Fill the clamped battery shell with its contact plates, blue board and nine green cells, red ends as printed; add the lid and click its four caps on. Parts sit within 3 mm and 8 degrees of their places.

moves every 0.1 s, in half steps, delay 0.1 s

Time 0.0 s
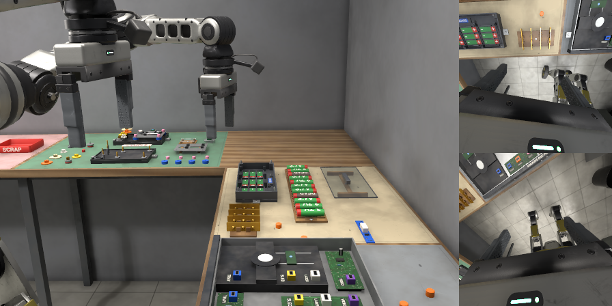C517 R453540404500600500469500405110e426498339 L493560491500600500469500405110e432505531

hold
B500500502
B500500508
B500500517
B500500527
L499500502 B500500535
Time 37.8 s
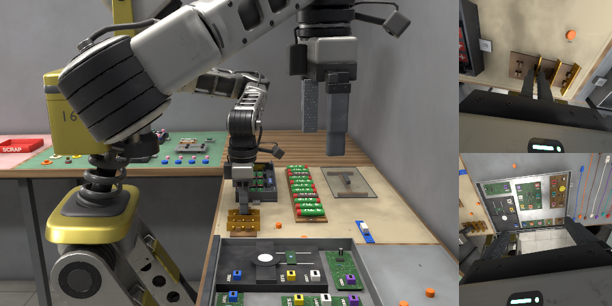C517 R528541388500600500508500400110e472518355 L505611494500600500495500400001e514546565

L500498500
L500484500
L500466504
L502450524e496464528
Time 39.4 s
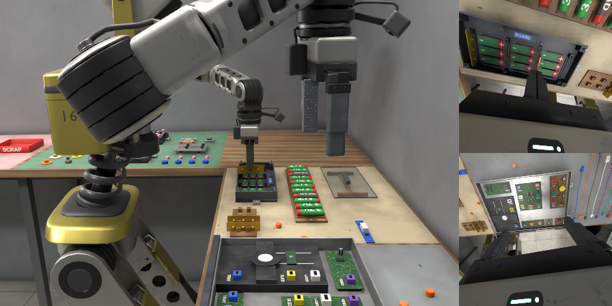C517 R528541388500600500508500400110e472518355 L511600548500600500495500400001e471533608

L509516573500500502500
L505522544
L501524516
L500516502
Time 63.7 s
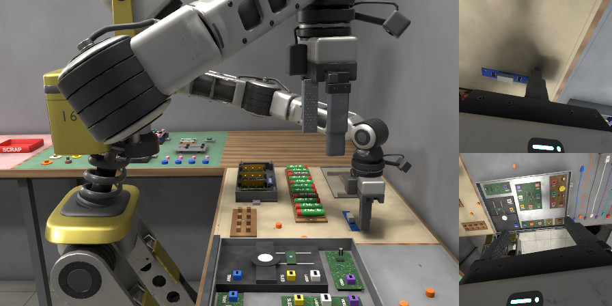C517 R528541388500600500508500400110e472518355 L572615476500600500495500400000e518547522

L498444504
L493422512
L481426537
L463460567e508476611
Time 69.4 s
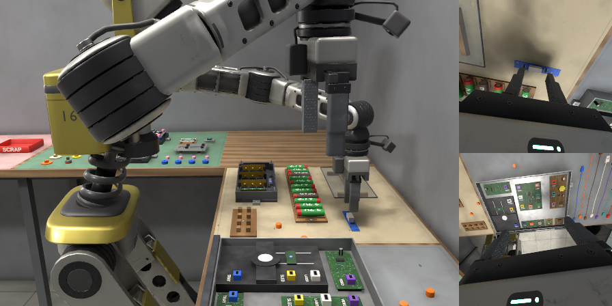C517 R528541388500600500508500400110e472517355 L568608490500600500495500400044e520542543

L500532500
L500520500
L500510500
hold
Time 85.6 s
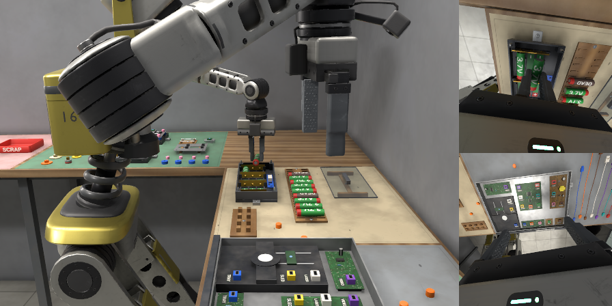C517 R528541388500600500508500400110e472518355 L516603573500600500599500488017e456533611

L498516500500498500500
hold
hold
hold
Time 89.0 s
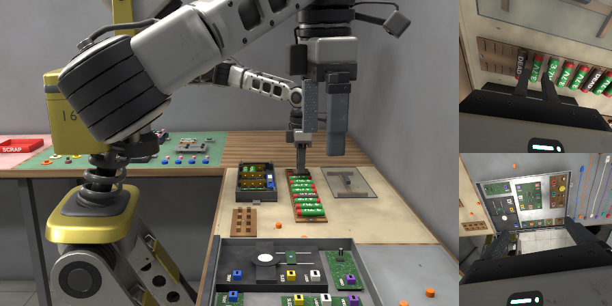C517 R528541388500600500508500400110e472517355 L548606555500600500495500400025e491537597

hold
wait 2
L500514498
L500530498
L500534500
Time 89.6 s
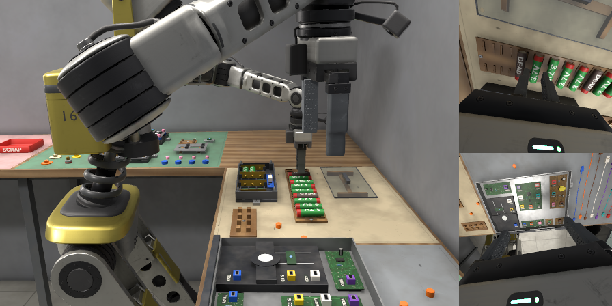C517 R528541388500600500508500400110e472517355 L548607555500600500495500400025e491537597

L500528500
L500516500
L500506500500500500475
hold
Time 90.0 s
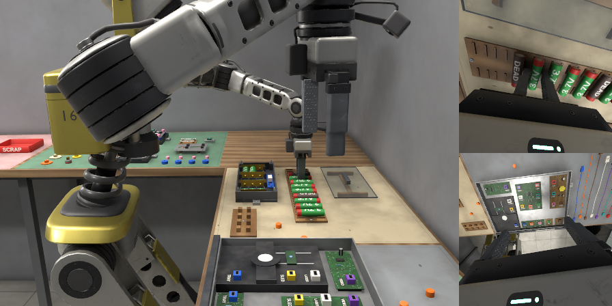C517 R528541388500600500508500400110e472517355 L548613555500600500495500400025e492540596

hold
hold
L500496500
L500482500
L498464502498504498500
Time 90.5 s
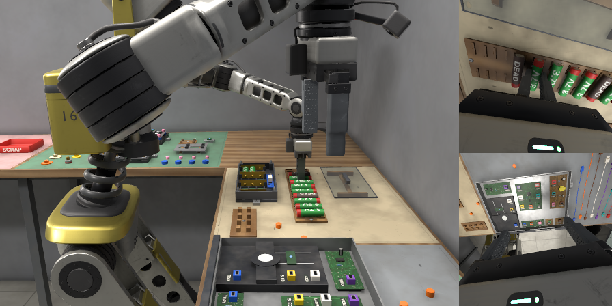C517 R528541388500600500508500400110e472517355 L548613555500600500495500400017e492539596

L487450507500520500500
L475448516500540500500
L464464523500560500500
L456486529500572502500e456486529
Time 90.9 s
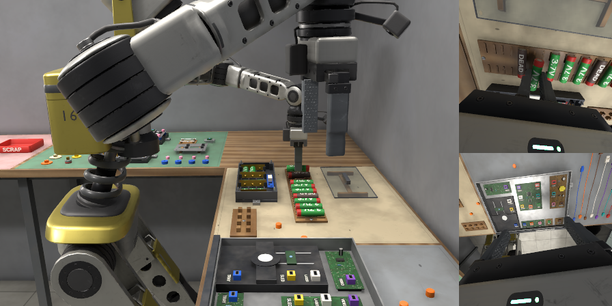C517 R528541388500600500508500400110e472517355 L546604557501600500480500402017e488536599

L452498530500578502500e454490527
L452500530500578500500e450490526
L450500530500578500500
L452500530500578500500
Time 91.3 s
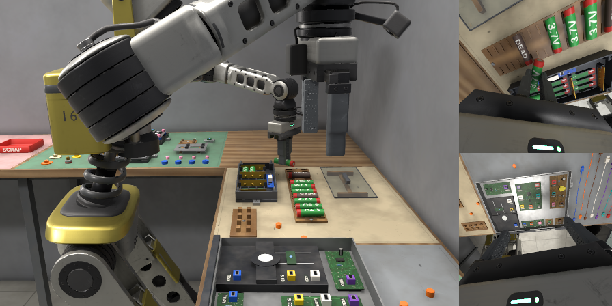C517 R528541388500600500508500400110e472517355 L536602563500600500432500427017e478534605

L452500530500580502500
L454500531500578502500
L456504527500570500500
L462512523500560500500
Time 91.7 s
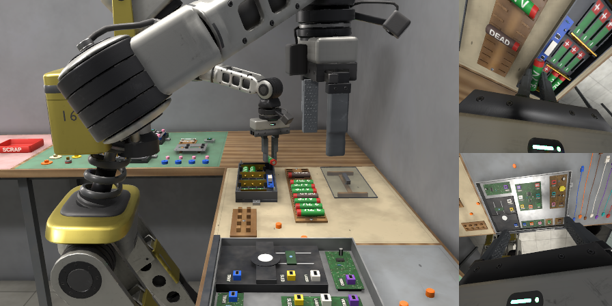C517 R528541388500600500508500400110e472517355 L524602570500600500402500482017e464533610

L477520514500538500500
L492524505500516500500
L498516500
L500506500
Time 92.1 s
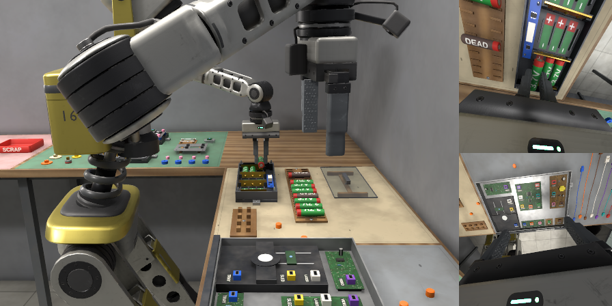C517 R528541388500600500508500400110e472517355 L520606573500600500400500505017e461533610

hold
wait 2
L500508498
L500518498
L500522500
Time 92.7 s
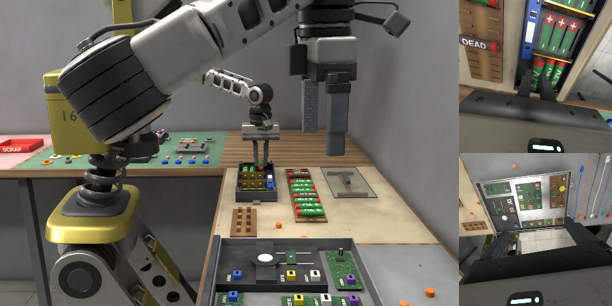C517 R528541388500600500508500400110e472517355 L520607573500600500400500505017e461533610

L500520500
hold
L500504500
hold
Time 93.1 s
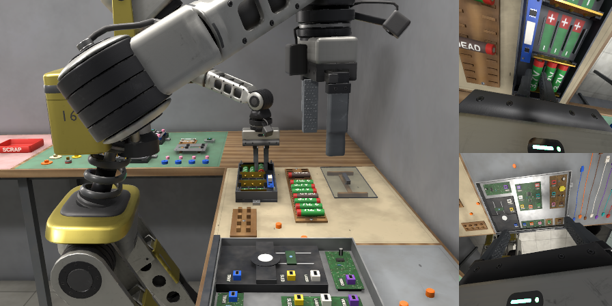C517 R528541388500600500508500400110e472517355 L520611572500600500400500505017e462534610

hold
L498500500500500502510
L498500500500500502503
hold
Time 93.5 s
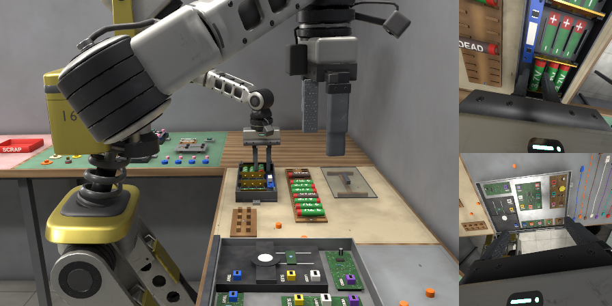C517 R528541388500600500507500400110e472517355 L521610572500600500400500505025e462534610

L498492500
L500480500500498500500
L509462491500484500500
L520452479500468500505
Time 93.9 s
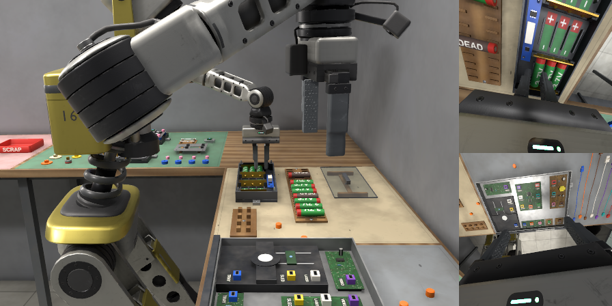C517 R528541388500600500508500400110e472517355 L521606572500600500400500500020e462534610

L535468467500446500500e545490489
L545488459500428500500e557496484
L549498456500420500500
L548500453500420500500
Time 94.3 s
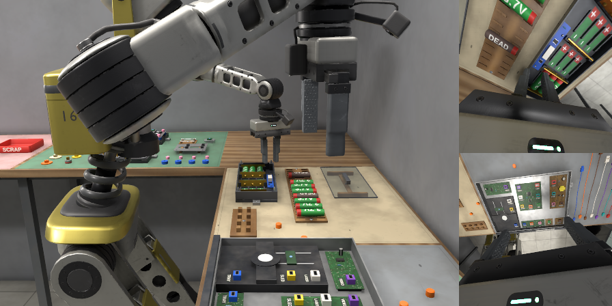C517 R528541388500600500508500400110e472517355 L529602564500600500411500455025e473533607

L550498454500420500500
L550498454500420500500
L550500454500418500500
L547502455500420500500e557500464
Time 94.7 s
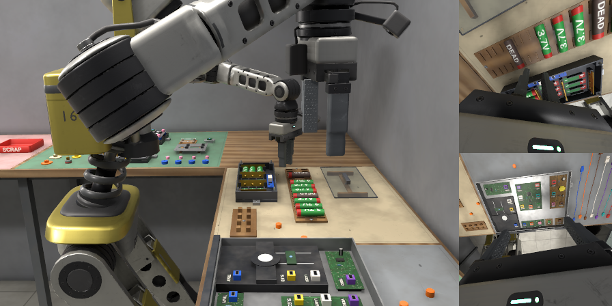C517 R528541388500600500508500400110e472517355 L538602555500600500445500417025e483535602

L545504459500426500500e549504466
L539508465500438498500e540506469
L522520478500460498500
L509524491
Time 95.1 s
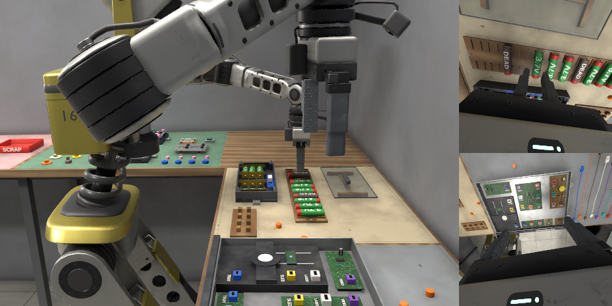C517 R528541388500600500507500400110e472518355 L547604546500600500493500400025e495536594

L502516500500496500500
L500506500
hold
hold
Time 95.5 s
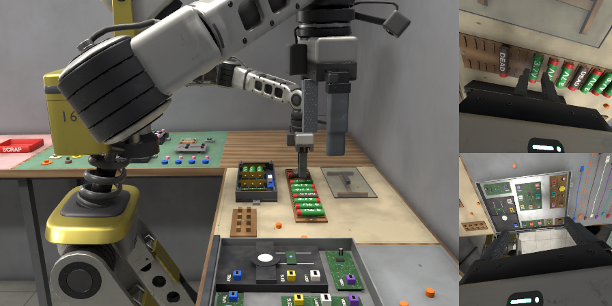C517 R528541388500600500508500400110e472518355 L548606546500600500495500400025e495537594

hold
L500514500
L500530500500502500500
L498534500
L498528500
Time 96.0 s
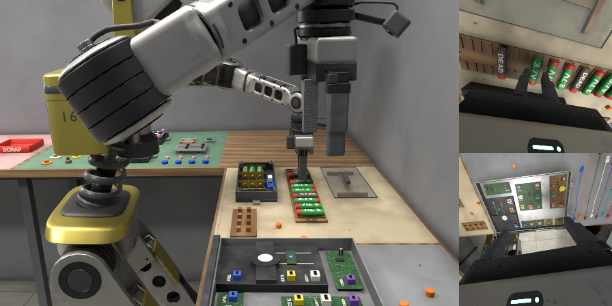C517 R528541388500600500508500400110e472518355 L548609546500600500494500400025e495538593

L500516500
L500506500500500500475
hold
L500500500
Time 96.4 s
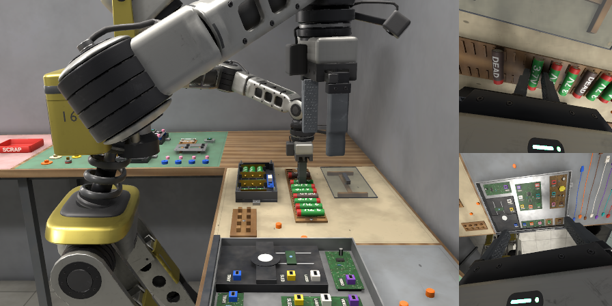C517 R528541388500600500508500400110e472518355 L548613546500600500494500400017e495540593

hold
L500498500
L500482500
L498464500500496500500
L482450505500480500500
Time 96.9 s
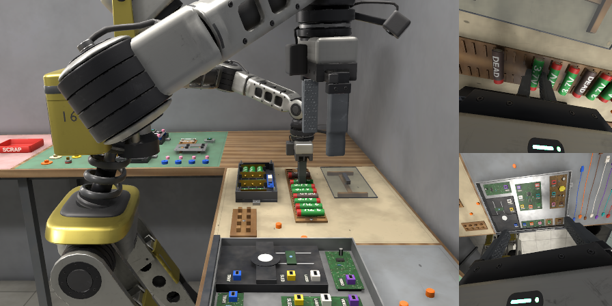C517 R528541388500600500508500400110e472518355 L547611546500600500494500400017e495539594

L465448507500460500500
L447464512500440500500
L435486513500428502500e455488533
L431498515500422502500
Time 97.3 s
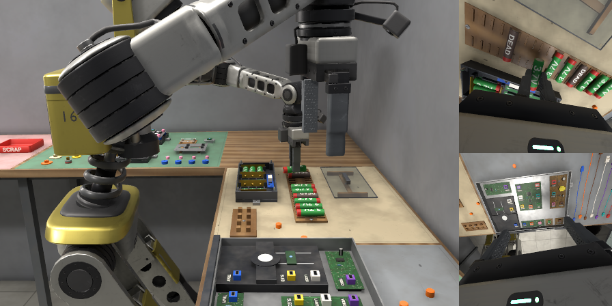C517 R528541388500600500508500400110e472518355 L539602548501600500527500404017e487536600

L431500515500420500500
L431500515500420500500
L431500515500422500500
L431500515500422502500
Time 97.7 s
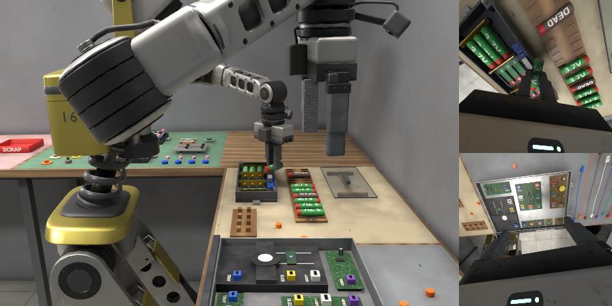C517 R528541388500600500508500400110e472518355 L526602551501600500571499429017e478536605

L433500515500422502500
L439504513500428500500
L447512510500438500500
L467520508500462502500
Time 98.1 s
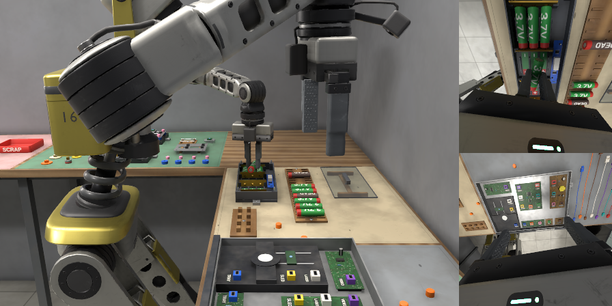C517 R528541388500600500508500400110e472518355 L512602554500600500597499477017e466535609

L486524503
L498516500500498500500
L500506500
hold
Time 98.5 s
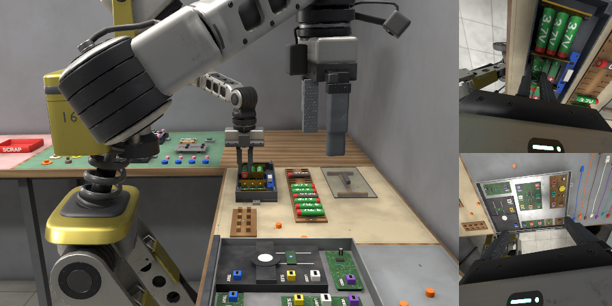C517 R528541388500600500508500400110e472518355 L507606555500600500600500494017e463536610

hold
hold
L500506500502498500500
L500514498e510500497
L500520498e510500497
